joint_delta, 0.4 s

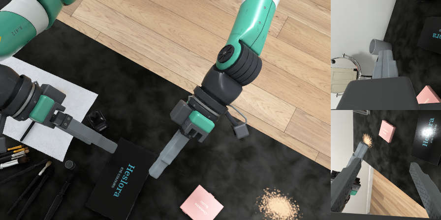R joints 34 35 81 -129 106 21, 461 -288 226, 43 61 -67, -39 -54 -74, 80. L joints -30 35 58 35 -31 -101, 526 -191 198, 61 -70 -38, -57 -4 -82, 0. Torso joints 366. Base. Camera 587 -188 849, -25 5 -97, 17 99 1

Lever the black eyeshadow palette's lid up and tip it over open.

R500498499499498498500 L500500496503503496500 T458 B500500500
